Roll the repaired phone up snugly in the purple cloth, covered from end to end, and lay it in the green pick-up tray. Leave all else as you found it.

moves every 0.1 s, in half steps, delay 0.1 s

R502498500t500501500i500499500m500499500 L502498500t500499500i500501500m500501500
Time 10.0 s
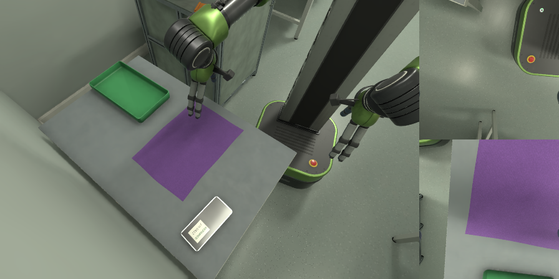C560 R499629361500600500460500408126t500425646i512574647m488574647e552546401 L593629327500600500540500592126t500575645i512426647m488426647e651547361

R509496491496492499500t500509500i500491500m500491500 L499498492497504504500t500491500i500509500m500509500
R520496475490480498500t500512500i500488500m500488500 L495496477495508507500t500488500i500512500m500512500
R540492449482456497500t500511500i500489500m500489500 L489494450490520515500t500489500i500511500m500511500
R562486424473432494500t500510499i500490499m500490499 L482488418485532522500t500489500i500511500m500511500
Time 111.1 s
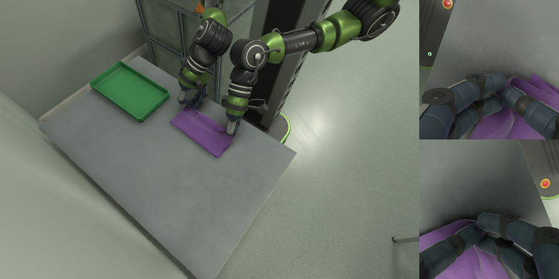C560 R491649370501600500587499548000t500485642i512498641m488494643e505587464 L521649345500600501470501405000t500518643i512506643m488507643e607585392

R500500502 Li500509495
R500500502500502500500t500503499i500508503m500503500 L502500500500498500500t500491497i500501499m500500499
Rt500483504i500530507m500531506 Lt500501501i500483503m500483503
R504498503t500470504i500546506m500546505 L502500502t500509502i500474503m500469503
R510500512t500465503i500538504m500548502 L508500511t500512503i500469503m500470503
R520498525500498500500i500528499 L519500523498502500500m500479501
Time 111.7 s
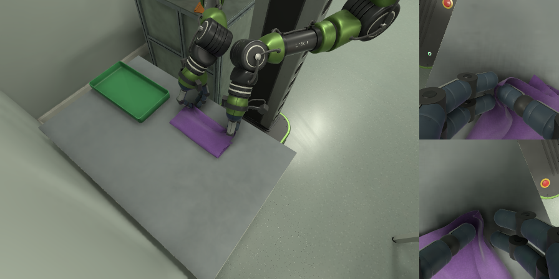C560 R491649370501600500588499548045t500466646i512530648m488525649e505587464 L521649345500600501471501404015t500521644i512489646m488488646e607585392

R532484539m500518497 L532488539i500488501
R538464540500496500500 L540470542i500496500m500496500
R528448502500490500500 L538446516
R509444451500480500500m500501500 L532430475500498500500
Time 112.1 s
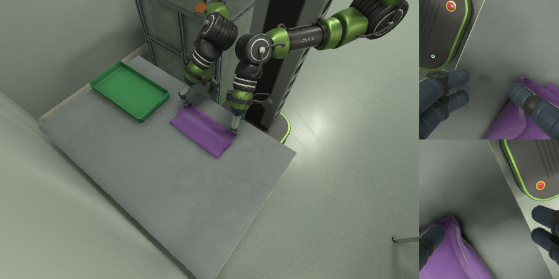C560 R496645376501600500587499549083t500449646i512549647m488549646e503586470 L527646351500600500470500405038t500528646i512473647m488473646e615584393

R493458400500470500500i500501500 L529436430502494500500
R487480375500462500500 L531454402
R485496370500460500500 L531470391500494500500
R488500379500462500500 L532476396498494500500
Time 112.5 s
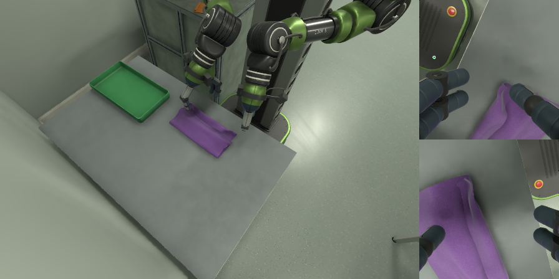C560 R495639359500600501577499564084t500449646i512550647m488550647e505587454 L532636339500600501472501404038t500528646i512473647m488473646e611584398

R492498406498470500500 L526482419
R494498434498480500500 L521486444498496500500
R497498467 L510492471
R500498488498496500500
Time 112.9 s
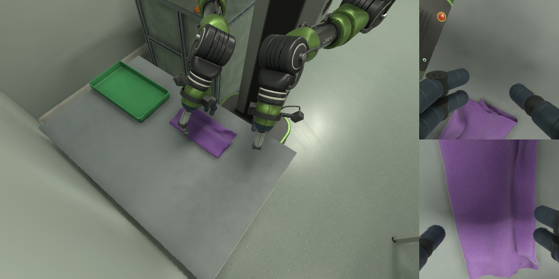C560 R494639343501600501565499576084t500449646i512550647m488550647e505586442 L536633325500600501475500403038t500528646i512473647m488473646e605585399

hold
hold
hold
hold
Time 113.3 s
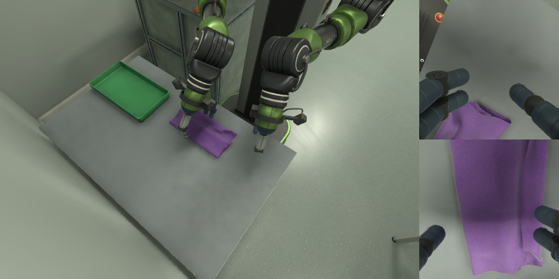C560 R494639342501600501564499577084t500449646i512550647m488550647e505586442 L536633324500600500475500403038t500528646i512473647m488473646e605585399

R500518500
R500536500
R500546500500502502500
R500540500
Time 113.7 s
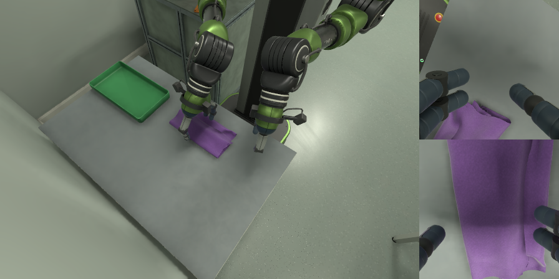C560 R494644342500600501564499577084t500449646i512550647m488550647e505586442 L536633324500600500475500403038t500528646i512473647m488473646e605585399

R500530500
R500524502
R500518502
R500516502
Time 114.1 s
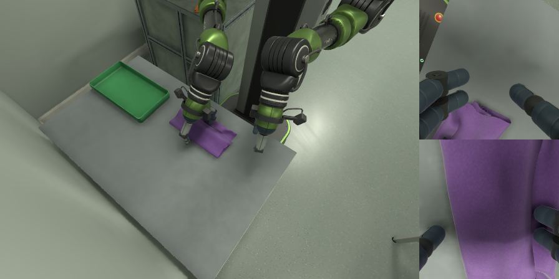C560 R494649342500600501565500576084t500449646i512550647m488550647e505586441 L536633324500600500475500403038t500528646i512473647m488473646e605585399

R500512502
R500508502
R502506502
hold
hold
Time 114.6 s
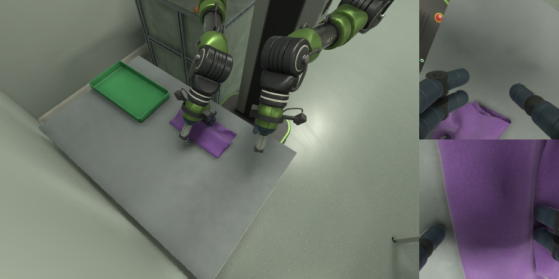C560 R493651342500600501565499576084t500449646i512550646m488550646e505586441 L536633324500600500475500403038t500528646i512473647m488473646e605585399

Rt500504500i500495500m500495500
Rt500511500i500487500m500487500
Rt500512500
Rt500512500i500487501m500487501
Rt500501500i500498500m500498500
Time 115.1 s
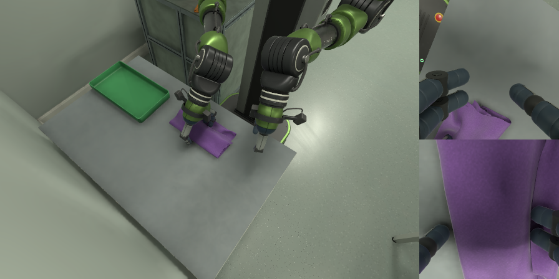C560 R494650342500600501565499576070t500457646i512544646m488544646e505586441 L537633324500600500475500403038t500528646i512473647m488473646e605585399

Rt500504499i500494500m500495500
Rt500508499i500491500m500491500
Rt500510499i500489500m500490500
Rm500489499
Ri500488499
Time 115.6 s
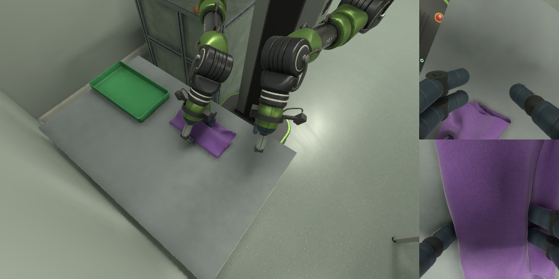C560 R494650342501600501565499576065t500461645i512544646m488543646e505586441 L537633324500600500475500403038t500528646i512473647m488473646e605585399

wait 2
Rt500509499
R503502509
R510500516
R523500532
R537498548498498500500m500490500
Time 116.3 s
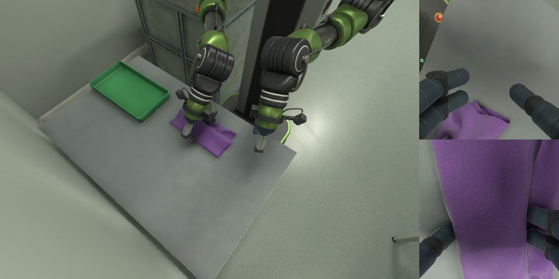C560 R495650344500600501565499576064t500460645i512541646m488541646e505586443 L536633324500600500475500403038t500528646i512473647m488473646e605585399

R551500564
R556500571500498500500
R558500572500498500500
R554500569
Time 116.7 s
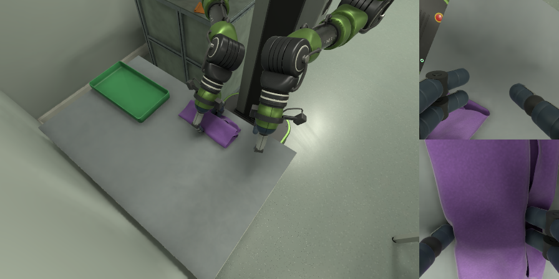C560 R504650355500600500564500577064t500459645i512540646m488540646e505587454 L537633324500600500475500403038t500528646i512473647m488473646e605585399

R548500560500498500500
R539500550
R529500537500498500500
R520500525
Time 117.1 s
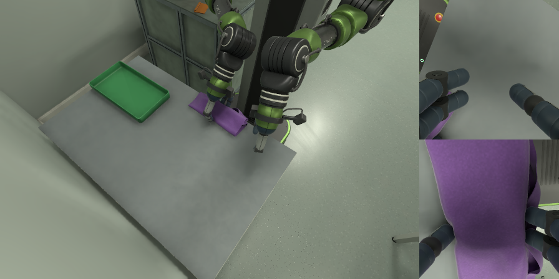C560 R511650364500600500563500578064t500459645i512540646m488540647e503587461 L536633324500600500475500403038t500528646i512473647m488473646e605585399

R510500514
R505500507
hold
hold
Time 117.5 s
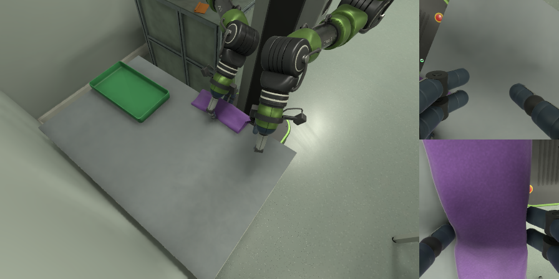C560 R512650365500600500563500578064t500459645i512540646m488540647e503587463 L536633324500600500475500403038t500528646i512473647m488473646e605585399

hold
hold
hold
hold
